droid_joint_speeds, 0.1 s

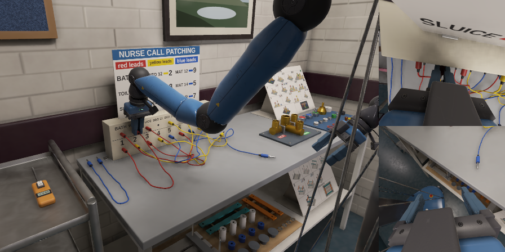R joints -24 -17 129 40 -94 -62, 283 32 882, -6 68 -73, 100 9 0, 94. L joints 61 30 83 4 -100 -14, 367 703 893, 16 16 -97, 72 -70 0, 13. Torso joints 656. Base. Camera -560 359 1269, 93 14 -35, 14 -99 0

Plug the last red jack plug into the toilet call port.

[0.00, 0.00, 0.00, 0.00, 0.00, 0.00, 0.00, -0.02, 0.10, -0.18, -0.01, 0.08, 0.01, 1.00, 0.000, 0.000, 0.000, 0.00]
